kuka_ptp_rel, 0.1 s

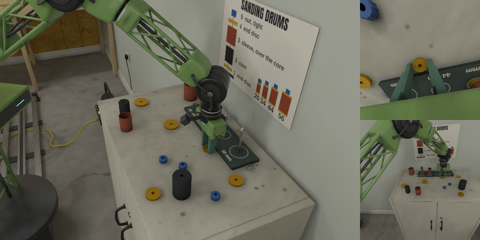R joints 4 52 76 0 52 -38, 1019 -69 3, 0 0 -100, -55 83 0, 32. Torso joints 618. Base. Camera 1049 -810 656, -13 80 -59, 98 17 1

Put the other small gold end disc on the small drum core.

PTP_REL {A1 0.00, A2 -0.56, A3 -0.17, A4 0.00, A5 0.69, A6 0.00}
GRIP(24.0)
